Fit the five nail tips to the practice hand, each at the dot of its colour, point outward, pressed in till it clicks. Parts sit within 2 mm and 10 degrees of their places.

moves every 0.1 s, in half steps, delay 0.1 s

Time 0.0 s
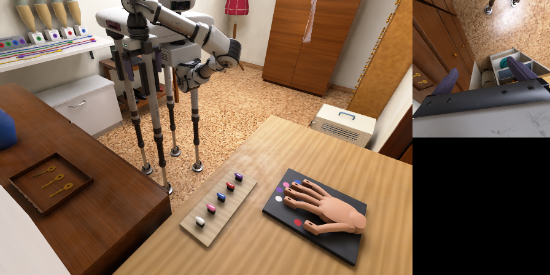C538 R446578439500600500568500573110e521563460

hold
R500496500
R500484500e500484500
R500470500e500468500
R500456500e500456500
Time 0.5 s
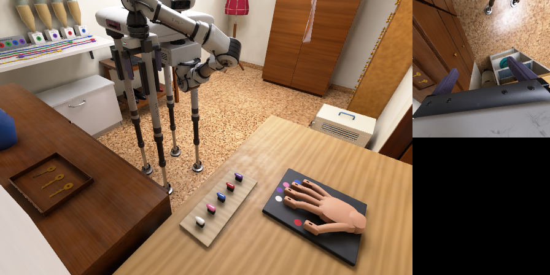C538 R446576439500600500568500573110e521563460

R500446500e497452501
R500444500e496450500
R499452502e500454500
R500456500e500454500
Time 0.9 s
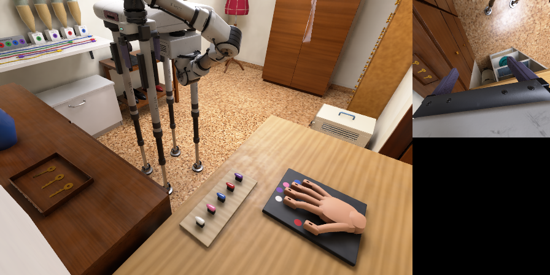C538 R446565439500600500568500573110e521553460

R500454500e500454500
R500454500e500454500
R500456500e500454500
R500456500e500456500
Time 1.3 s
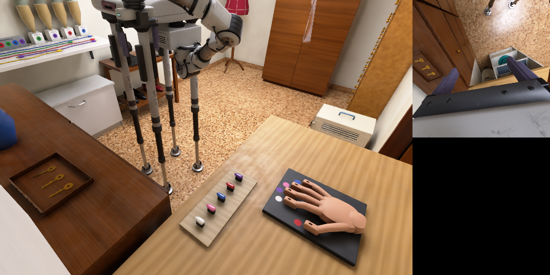C538 R446556439500600500568500573110e520543460

R500460500e502458501
R500470500e505464498
Re505478498
hold
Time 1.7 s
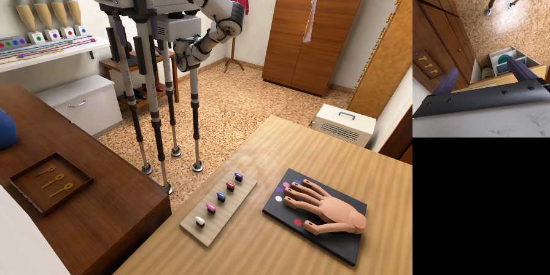C538 R446548439500600500568500573110e521535460

hold
hold
hold
hold
B508498500
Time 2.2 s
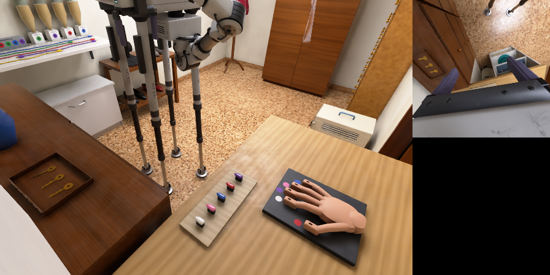C538 R446549439500600500568500573110e521534460

B521493499
B537488499
B549484498
B554482498
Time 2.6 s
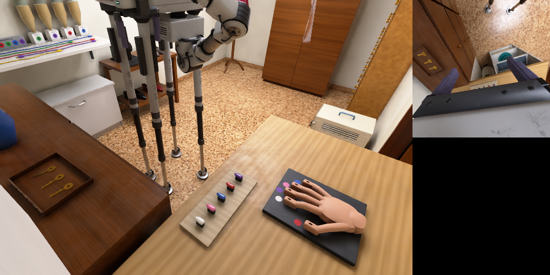C538 R450549430500600500568500573110e525534453

B551483498
B541487499
B526492499
hold
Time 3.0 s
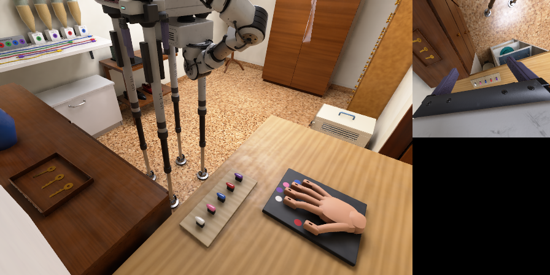C538 R459549412500600501569500573110e534534433

hold
hold
hold
hold
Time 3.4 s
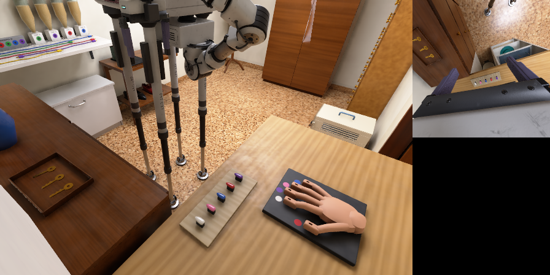C538 R460549411500600500569500573110e536534431

hold
hold
hold
R509506495500494500460
R517514490502484501460
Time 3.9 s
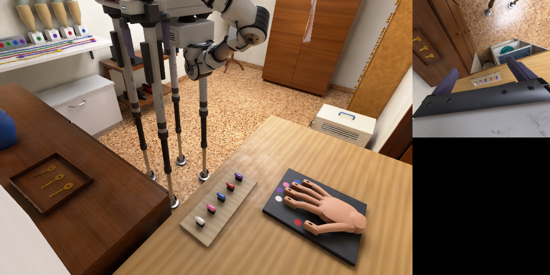C538 R460549411500600500569500573110e536534431

R529524482501470503460
R538532476501456503500
R551542469502440505460
R561550462502428505460
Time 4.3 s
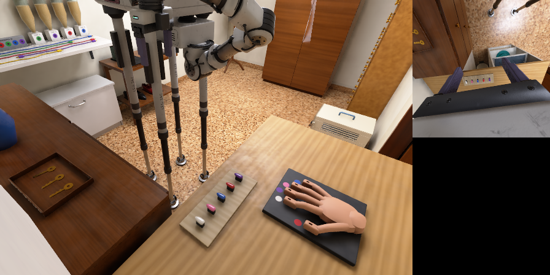C538 R465553408498600501553500585089e541536434

R567554458501420507460
R569554459501420507465e555526540
R569554459500420506500e553538530
R567554456498420506500e545532533
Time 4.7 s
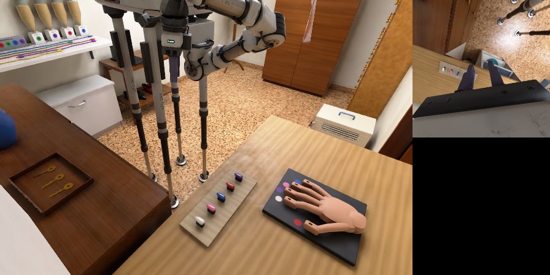C538 R480565399493600500495500600025e553539443

R567554456498420506500
R567554456498420506500e539526537
R567554456496420505500e537536526
R568556454494420504500e532530528
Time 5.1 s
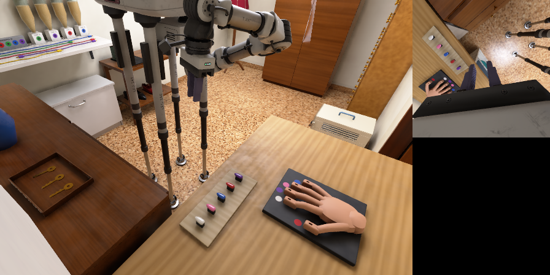C538 R494576390491599494442500582025e561545450

R567558456494420504500e527526528
R567560458494420504500e527536519
R564564459495420502500e523530518
R563568461493420501500e516516519
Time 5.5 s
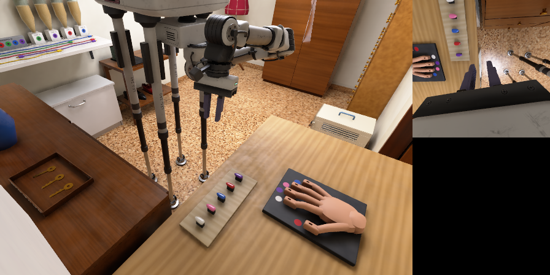C538 R506587382493599487410500544025e568552455

R562568465494420500500e510506517
R559572466494420500500e514530503
R556576469492420499500e511536494
R551578471492420499500e505526489
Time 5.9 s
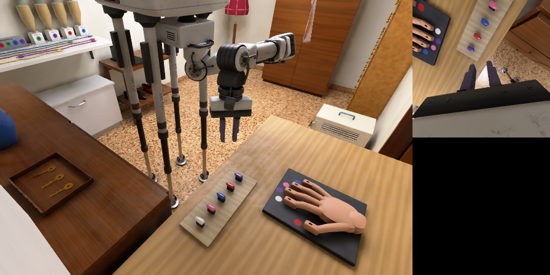C538 R519601375502598481401500489025e570556457

R544568477493420497500e496506488
R535558482495422496500
R526544489495434496500
R518532492497450497500
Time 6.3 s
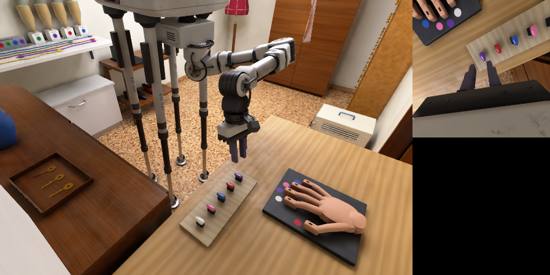C538 R529617369516597482426500433025e570560455

R510520496498470499500
R505512498498486499500
hold
R500500500500498500500
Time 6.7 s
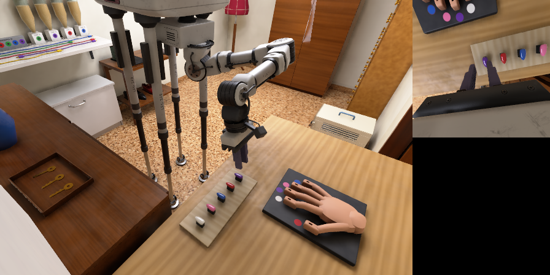C538 R531621369521597484440500420025e569559452

hold
hold
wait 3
R502510494500502500500
R503522488500504500500
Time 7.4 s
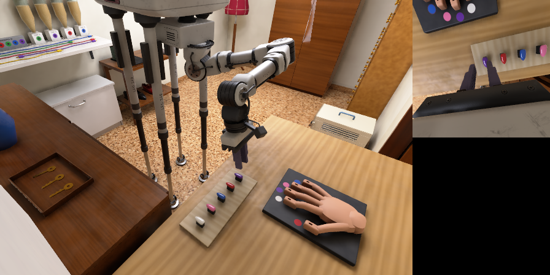C538 R531621368521597485441500419025e569559452

R504532484
R503534486
R503532488
R501528492
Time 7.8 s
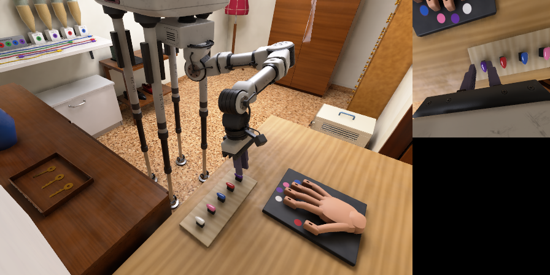C538 R531625366520597484439500421025e569562450

R500520496
R500514500
hold
hold
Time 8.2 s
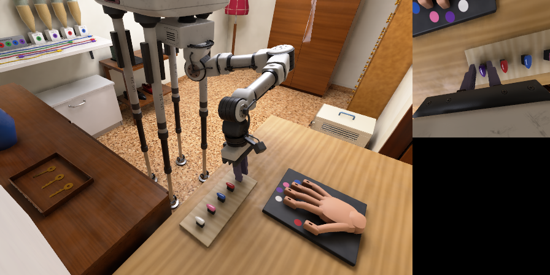C538 R532631365520597484439500421025e569565449

hold
R500500500500500500475
hold
hold
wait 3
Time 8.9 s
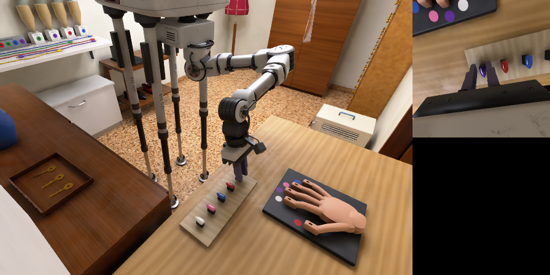C538 R532631365520597484439500421021e569565449

hold
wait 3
R500488500
R501476498
R508462497
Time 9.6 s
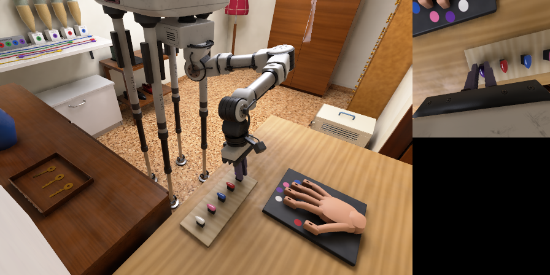C538 R532630365520597484439500421014e569564449

R520456493
R545462486
R568474476
R584488469
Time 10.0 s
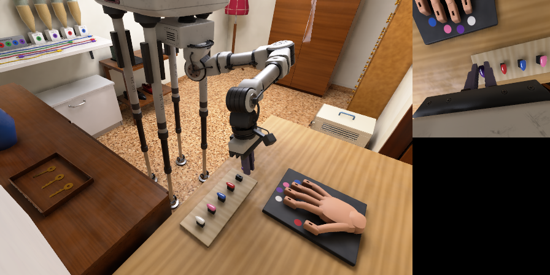C538 R538622363520597485439500421014e569561451

R586496468
R579504471499498497500
R568510476
R555512481
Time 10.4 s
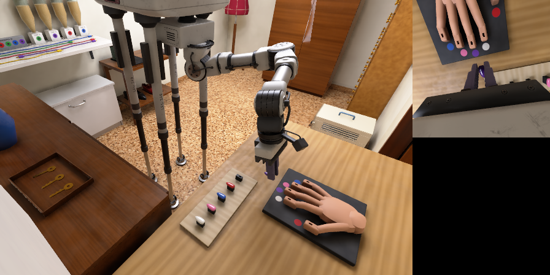C538 R555622357521597485440500420014e570563452

R543512485
R528510490
R518508492
R510504496
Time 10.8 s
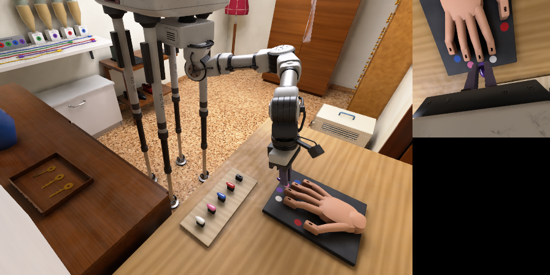C538 R562624354521597485440500420014e571565451

R505502498
hold
hold
R500500500
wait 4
R509504495
R517510490
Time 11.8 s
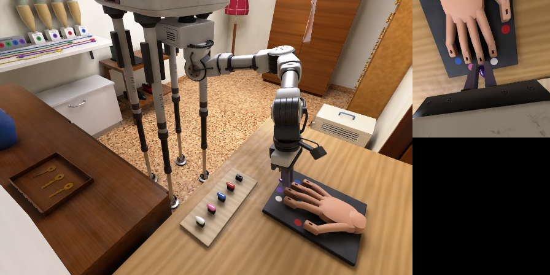C538 R564624354521597485440500420014e571566451

R521510487
R515506489
R509502493
R506504496
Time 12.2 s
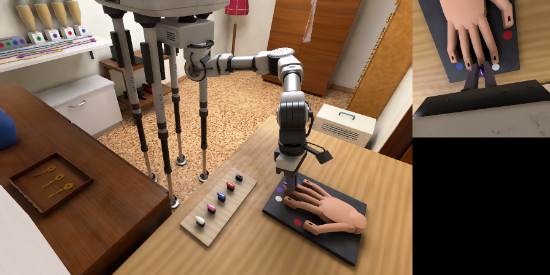C538 R567626352521597485440500420014e570567450

R503506497
R500508500
R498508499
R498508499
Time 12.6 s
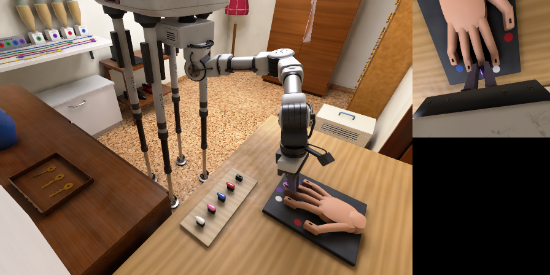C538 R568627351521597485440500420014e570568449

R502512501
R502512501
hold
R502510501
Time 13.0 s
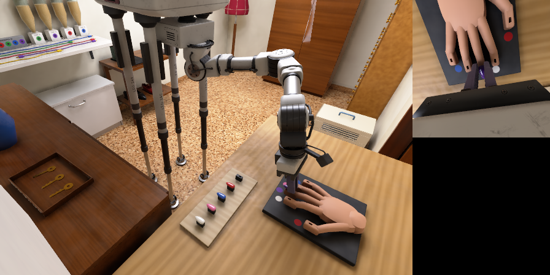C538 R567628351521596484440500420014e570568449

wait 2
R502514501
R502522501
R502526501
R502528501
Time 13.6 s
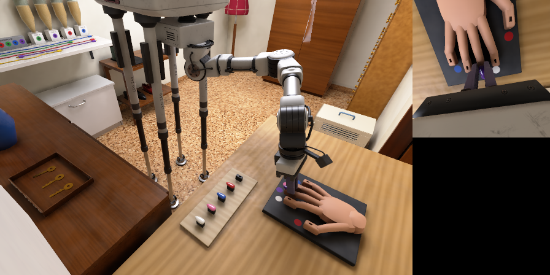C538 R567629351521596484440500420014e570569449

hold
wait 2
R502516501
R502508501
R502502501
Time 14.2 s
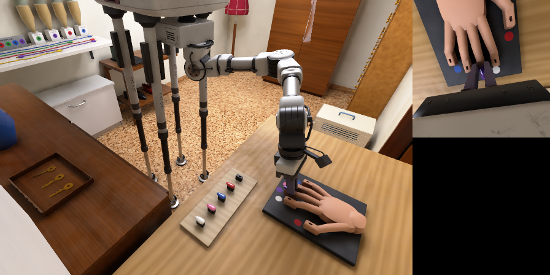C538 R567629351521596484440500420014e570569449

R502498501
hold
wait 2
R502496501500500500511
hold
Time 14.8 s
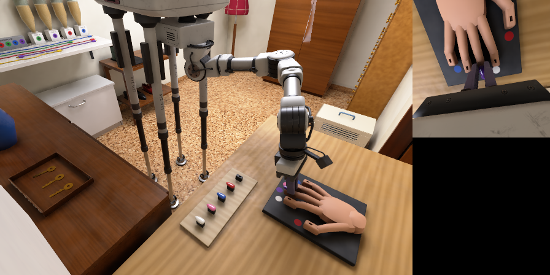C538 R567629351521597485440500420014e570569449

hold
hold
hold
hold
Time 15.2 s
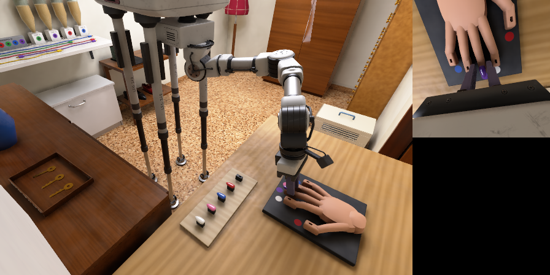C538 R568629351521597485440500420023e570569449

hold
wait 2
R500490500
R496478500
R480470502
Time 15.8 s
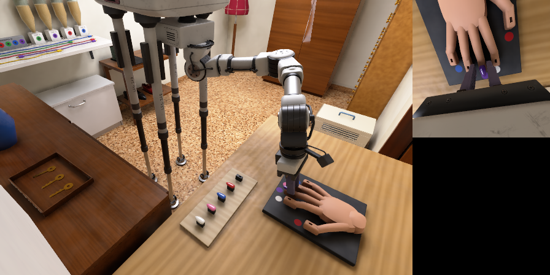C538 R568627351521597485440500420025e570568449

R459472505
R432480509
R413490512
R402498512
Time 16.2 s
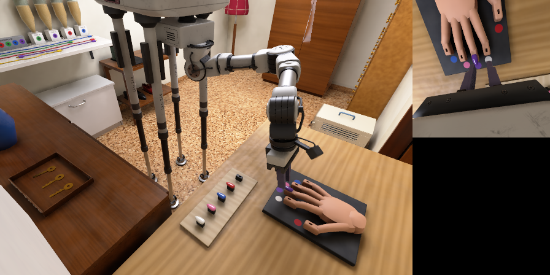C538 R560623352521597485440500420025e569565449

R400500513
R400502513e485498474
R401504514
R414510510
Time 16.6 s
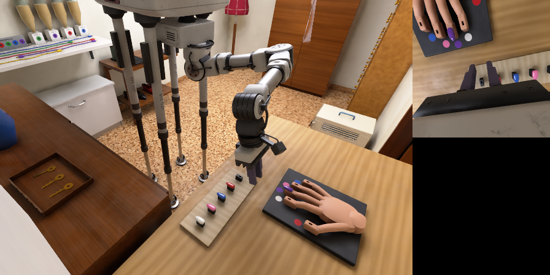C538 R540622355521596484440500420025e566562445

R430514508
R449516507
R465516505
R478510502
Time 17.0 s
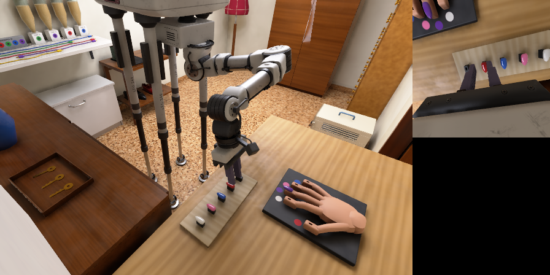C538 R524625357521596484440500420025e563563440

R487506501
R496502500500502500500
hold
hold
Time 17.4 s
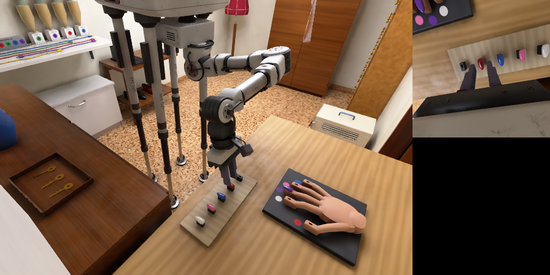C538 R521626357521596484439500420025e562563438

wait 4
R506506496
R513512495
R514520493
R511520494
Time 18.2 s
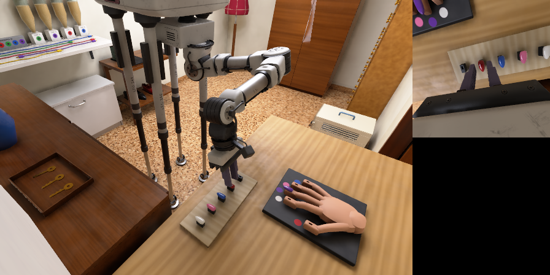C538 R523627356521596484439500421025e562564438

R506518496
R503512499
hold
R500502500
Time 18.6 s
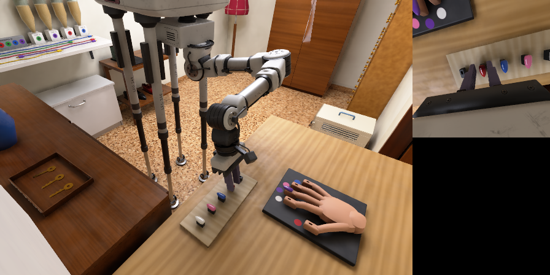C538 R524631355521597484439500421025e563566438

R500500500500500500475
hold
hold
hold
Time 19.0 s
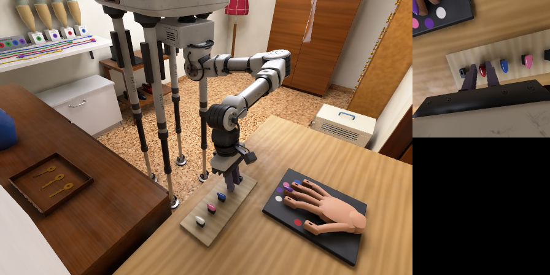C538 R524631355521597484439500421015e563566438

hold
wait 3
R500488500
R503474499
R514458493
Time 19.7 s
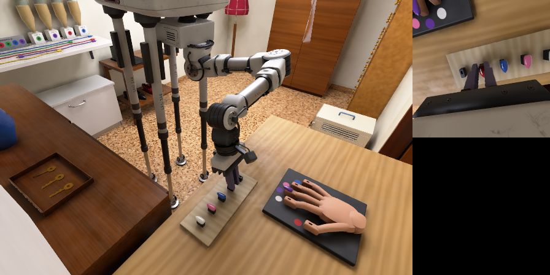C538 R524630355521597484439500421014e563565438

R527452481
R554462464
R578478447
R593492441500498500500
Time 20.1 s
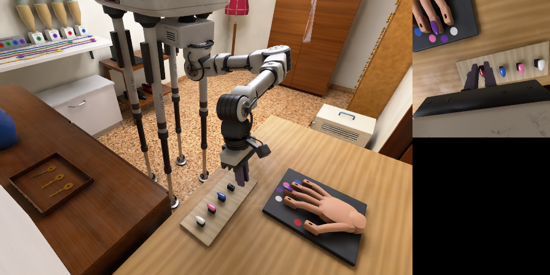C538 R530622352521597484439500421014e562562439

R595498437
R595500437
R595500437
R586504442
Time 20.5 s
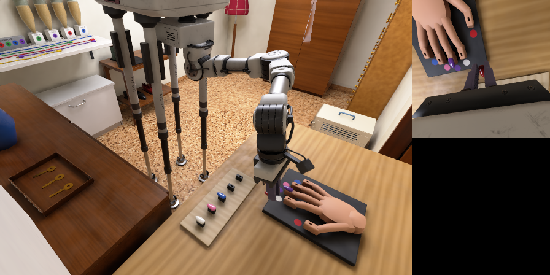C538 R552621338520597485440501420014e560565435

R575510448
R560514460
R545518469
R530516480
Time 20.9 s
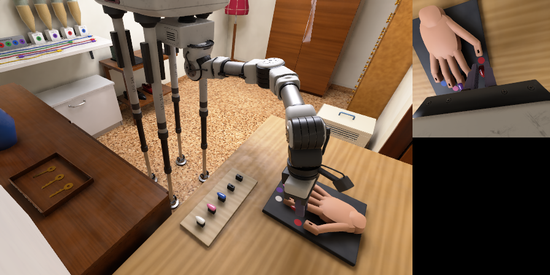C538 R566623329520597485440500420014e556570428

R519512486
R510508491498500499500
R506504496
hold
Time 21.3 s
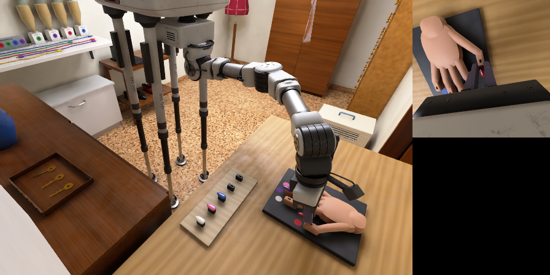C538 R569625326521597485440500420014e554572425

hold
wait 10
R507500494
R513502490
R515504491
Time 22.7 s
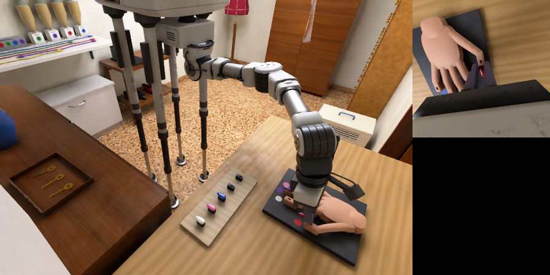C538 R570625326521597484440500420014e553572425

R512504492
R507502494
R503504497
R503506499
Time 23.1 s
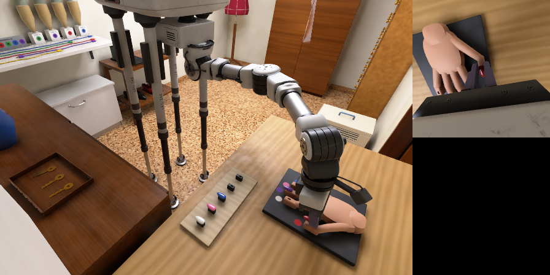C538 R572626325521597485440500420014e551573423

R502508501
R500508500
R500510500
R500510500
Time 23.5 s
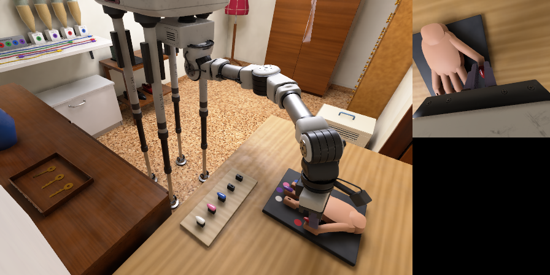C538 R573627324521597484440500420014e552574423

R500512500
hold
hold
R500518500
R500524500
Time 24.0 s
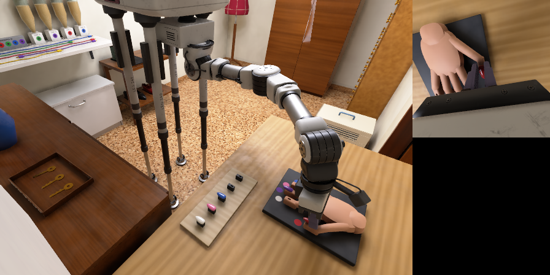C538 R573628324521596484440500420014e552574423

R500528500
R500532500
R500532500
R500530500
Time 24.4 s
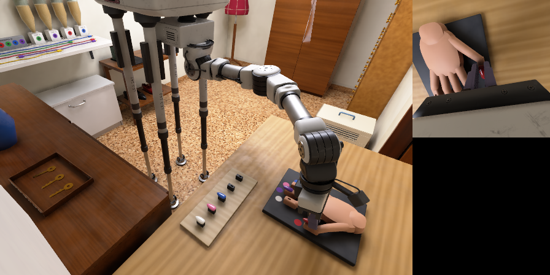C538 R573628324521596483440500420014e552575423

R503516499
R503504499
R501500498
R501496498
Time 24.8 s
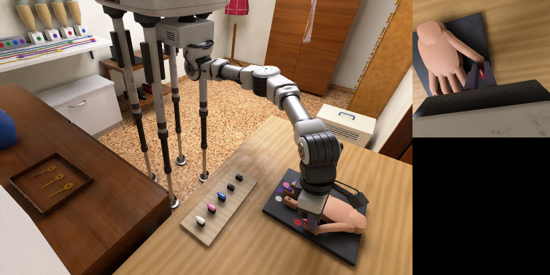C538 R573629324521597484440500420014e552575423

R501494498
hold
hold
R501494498498500499511
hold
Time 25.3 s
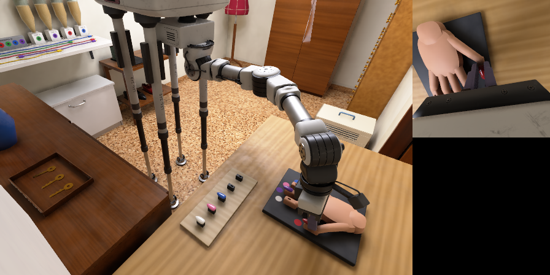C538 R573629324521597485440500420014e552575423

hold
R500496500500500500500
hold
hold
R500488500
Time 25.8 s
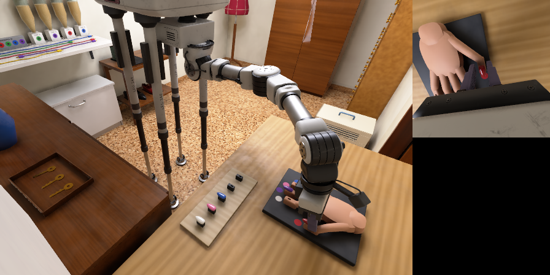C538 R573629324521597484440500420025e552575423

R497476501
R479470509
R456472519
R427482531
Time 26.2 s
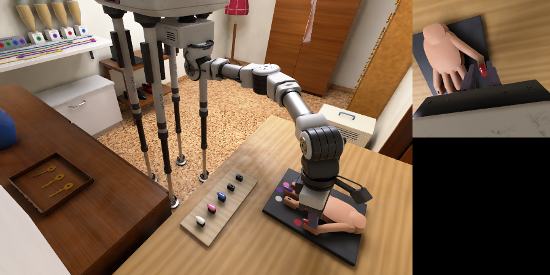C538 R571625325521597484440500420025e552573424

R407492538
R399500541
R397502542
R395502541
